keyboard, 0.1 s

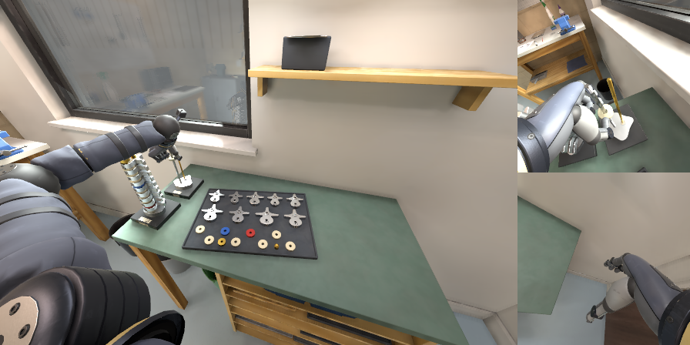R 545 276 132, 0 100 0, 51 0 86, 96, tips 15 -12 123, 21 106 124, 4 106 125, -13 107 122, -28 104 102. L -358 380 611, 10 94 33, 96 -1 -26, 15, tips 16 -26 107, 17 -67 108, 6 -45 63, -10 -43 56, -22 -42 51. Base. Head 30 36. Camera 555, 0 59 81, 100 0 0

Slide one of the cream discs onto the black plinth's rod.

L> d1 f24 s1 x14
